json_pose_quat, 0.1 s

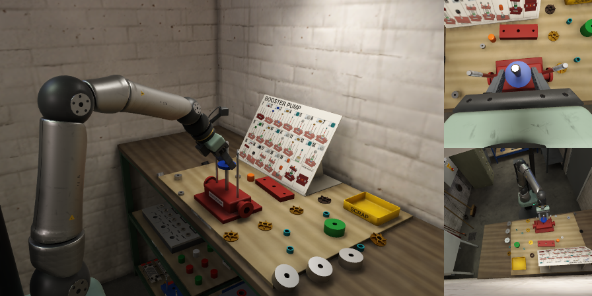R 564 177 167, 57 1 -82, 1 -100 0, 56. Base. Camera 27 -688 597, 48 80 -35, 85 -52 -1
{"arm": {"position": [0.564, 0.177, 0.167], "rotation": [0.001, -0.954, -0.005, -0.300], "gripper": 0.056}, "base": [0.000, 0.000, 0.000]}

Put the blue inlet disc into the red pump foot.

{"arm": {"position": [0.564, 0.177, 0.124], "gripper": 0.046}}
